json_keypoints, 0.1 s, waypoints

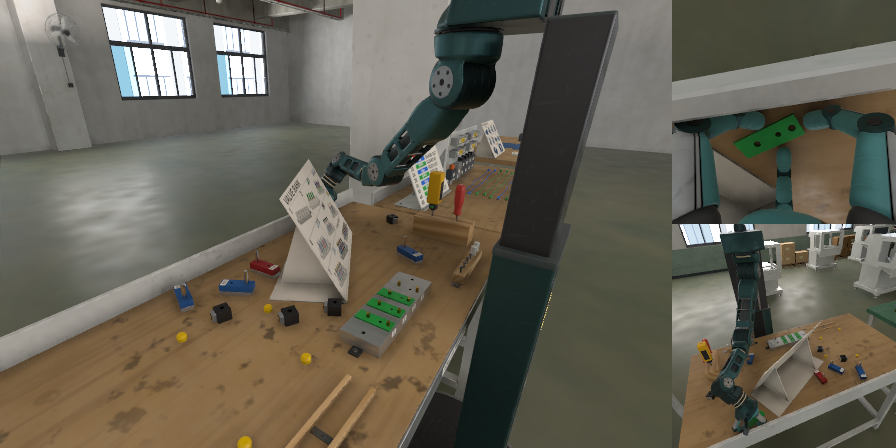R 584 -154 0, 0 0 -100, -60 -80 0, 48, tips 0 -32 138, 28 16 138, -28 16 138. Base. Camera -185 772 493, 56 -73 -38, -79 -61 1
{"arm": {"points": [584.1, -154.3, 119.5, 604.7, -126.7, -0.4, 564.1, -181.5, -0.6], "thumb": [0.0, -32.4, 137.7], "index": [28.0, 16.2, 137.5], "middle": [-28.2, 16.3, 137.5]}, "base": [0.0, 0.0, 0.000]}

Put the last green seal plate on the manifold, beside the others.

{"arm": {"points": [584.2, -154.4, 118.2, 600.7, -132.1, -1.7, 568.0, -176.1, -1.9], "thumb": [0.0, -28.4, 136.8], "index": [21.2, 12.1, 136.0], "middle": [-21.3, 12.2, 136.0]}, "base": [0.3, 0.0, 0.000]}
